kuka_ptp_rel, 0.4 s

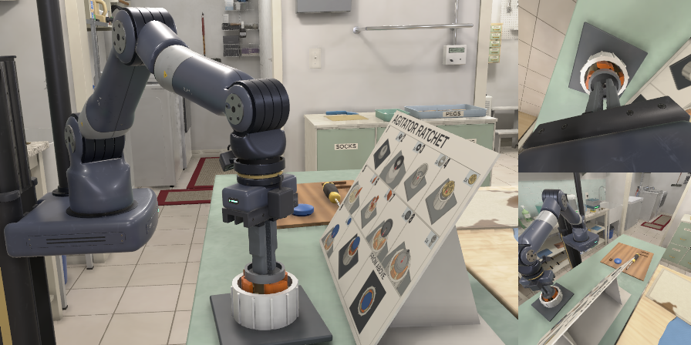R joints 56 59 43 1 77 167, 413 -513 971, 1 0 -100, 68 74 1, 9. Torso joints 528. Base. Camera 376 -1206 1269, 5 97 -23, 100 -6 -3

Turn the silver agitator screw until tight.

PTP_REL {A1 0.02, A2 -0.08, A3 0.16, A4 0.07, A5 -0.18, A6 -0.25}
GRIP(23.9)
